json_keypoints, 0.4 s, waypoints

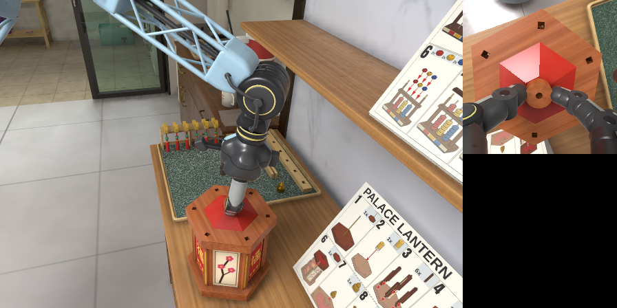R 584 -417 1023, -7 17 -98, 76 64 6, 25, tips 0 -26 175, 30 95 176, 0 22 177, -30 95 176. Base. Camera 174 -806 1533, 59 57 -57, 71 -70 3
{"arm": {"points": [591.9, -436.9, 1140.8, 566.9, -431.0, 1021.5, 601.3, -402.1, 1024.2], "thumb": [0.0, -26.5, 175.1], "index": [30.3, 95.1, 175.8], "middle": [0.0, 21.8, 176.7], "ring": [-30.3, 94.9, 176.0]}, "base": [0.0, 0.0, 0.000]}

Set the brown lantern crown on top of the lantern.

{"arm": {"points": [590.9, -437.2, 1131.6, 571.5, -426.5, 1012.6, 594.7, -407.0, 1014.5], "thumb": [0.0, -3.3, 165.9], "index": [30.3, 94.9, 175.9], "middle": [0.0, -13.1, 159.7], "ring": [-30.3, 94.5, 176.2]}}
